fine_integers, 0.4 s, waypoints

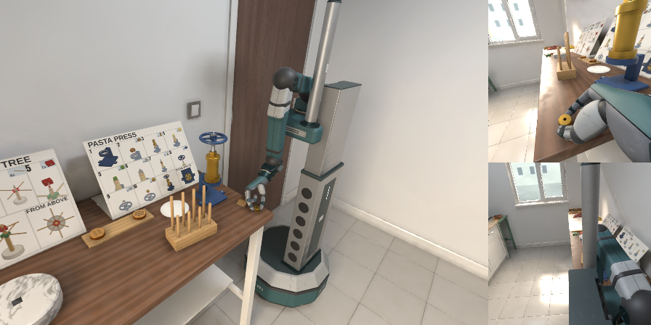R -63 505 874, -60 40 -69, 56 83 0, 10, tips 15 29 124, 15 64 125, 7 44 70. Base. Camera -586 1224 1528, 58 -68 -45, -73 -68 8
-6346,50451,87436,-6909,-22515,-2921,1003,1519,2871,12416,1530,6362,12536,664,4387,7002,0,0,0

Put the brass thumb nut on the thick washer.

-6327,50433,88517,-6887,-22508,-2905,0,1623,4238,12026,1729,5068,12137,669,4390,6556,-1,0,2
